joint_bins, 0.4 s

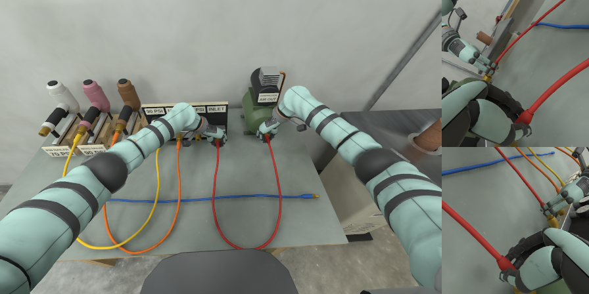R joints 53 36 -40 61 101 -90 -46, 557 -219 97, 14 -26 -96, -1 97 -26, 9, tips 15 30 104, 21 51 106, 5 51 105. L joints 61 13 -49 44 106 -64 -55, 556 -19 75, 16 -9 -98, 2 100 -8, 9, tips 14 -28 105, 20 -50 105, 6 -50 106. Torso joints 338. Base. Head -3 49. Camera 83 -5 643, 63 -3 -78, -5 -100 0

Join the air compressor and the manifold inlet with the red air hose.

145 118 99 128 96 111 166 0 128 129 128 128 126 127 128 128 128 153 111 100 108 102 111 169 2 129 128 127 128 128 128 128 128 128 128 128 128 128 128 128
